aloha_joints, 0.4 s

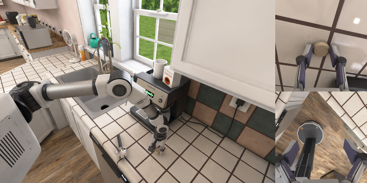R joints 152 0 92 0 -60 0, 564 -249 397, 0 0 -100, 0 -100 0, 96. L joints 103 7 69 -3 -33 -130, 642 312 15, 0 0 -100, -82 58 0, 40. Torso joints 832. Camera 540 -197 786, -4 82 -57, 100 5 1
[1.790, 0.123, 1.206, -0.050, -0.579, -2.262, 0.42, 2.657, 0.000, 1.606, -0.002, -1.049, 0.000, 1.00, 0.832]

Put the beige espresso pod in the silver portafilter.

[1.858, 0.108, 1.293, -0.056, -0.570, -2.257, 0.36, 2.659, 0.002, 1.609, -0.003, -1.048, 0.000, 1.00, 0.832]
